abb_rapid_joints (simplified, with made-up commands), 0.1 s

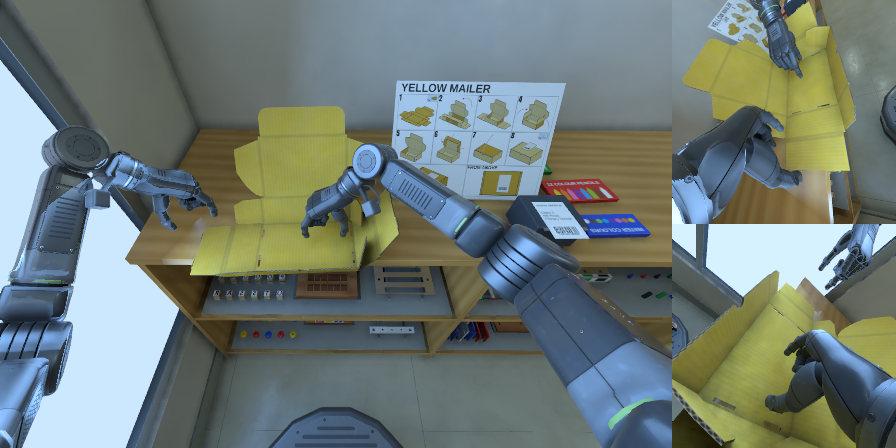R joints 64 12 -63 63 86 -71 -53, 523 28 38, 0 0 -100, -5 100 0, 49, tips 15 3 124, 15 90 125, 6 43 74, -10 40 66, -22 39 60. L joints 41 37 -8 85 71 -97 -49, 505 312 110, 0 0 -100, -45 89 0, 48, tips 15 -4 124, 15 -90 125, 6 -44 74, -9 -40 66, -21 -39 59. Torso joints 303. Base. Head 0 47. Camera 89 1 571, 66 0 -75, 0 -100 0
T_ROB_R: MoveAbsJ [64.4,11.9,-63.1,63.3,86.0,-70.8,-53.2], v10, fine, tool0;
T_ROB_R: g_MoveTo 48.9;
T_ROB_R: Set_thumb [15.5,2.9,124.0];
T_ROB_R: Set_index [14.8,90.3,125.4];
T_ROB_R: Set_middle [5.9,43.3,74.3];
T_ROB_R: Set_ring [-9.9,40.1,66.5];
T_ROB_R: Set_little [-21.6,39.2,59.8];
T_ROB_L: MoveAbsJ [40.5,37.1,-8.2,85.2,71.3,-97.3,-48.6], v10, fine, tool0;
T_ROB_L: g_MoveTo 48.3;
T_ROB_L: Set_thumb [14.7,-3.6,124.2];
T_ROB_L: Set_index [14.6,-90.1,125.1];
T_ROB_L: Set_middle [6.4,-43.6,74.5];
T_ROB_L: Set_ring [-9.5,-40.2,65.7];
T_ROB_L: Set_little [-21.2,-38.8,59.3];
Set_torso [302.6];
Set_base [0.0,0.0,0.0];
Set_head [0.0,47.0];

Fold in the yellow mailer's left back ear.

T_ROB_R: MoveAbsJ [62.1,11.1,-63.3,60.8,85.1,-68.6,-56.1], v200, fine, tool0;
T_ROB_R: g_MoveTo 48.6;
T_ROB_R: Set_thumb [15.5,2.8,124.0];
T_ROB_R: Set_middle [6.0,43.3,73.7];
T_ROB_R: Set_ring [-9.9,40.1,66.6];
T_ROB_R: Set_little [-21.4,39.2,59.9];
T_ROB_L: MoveAbsJ [40.5,37.1,-8.3,85.2,71.1,-97.2,-48.5], v10, fine, tool0;
T_ROB_L: g_MoveTo 48.4;
T_ROB_L: Set_thumb [14.8,-2.9,124.2];
T_ROB_L: Set_index [14.4,-89.9,125.1];
T_ROB_L: Set_middle [6.4,-43.6,74.6];
T_ROB_L: Set_ring [-9.5,-40.3,64.9];
T_ROB_L: Set_little [-20.9,-38.7,59.3];
